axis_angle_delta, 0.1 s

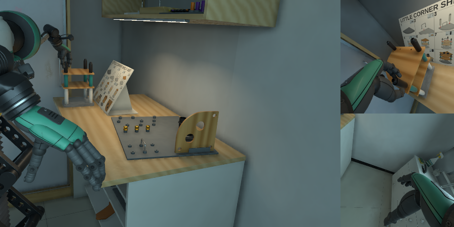R 401 -548 1035, 0 0 -100, 100 0 0, 96, tips 15 -12 123, 21 106 124, 4 106 125, -13 107 122, -28 104 102. L 108 680 1052, 0 4 -100, -28 -96 -4, 29, tips 15 -24 125, 24 -68 126, 7 -69 125, -10 -40 65, -22 -39 59. Base. Camera 520 -1010 1303, 12 95 -29, 99 -10 8

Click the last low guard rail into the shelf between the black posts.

right position: 0.0 0.0 0.0
left position: 1.4 -1.1 3.0; rotation: -0.01 0.01 -1.00 1.5; gripper: 2.1; thumb: 0.0 -0.5 -0.1; index: 0.0 0.3 0.0; middle: 0.0 0.3 0.0; ring: 0.0 0.0 0.0; little: 0.0 0.0 0.0
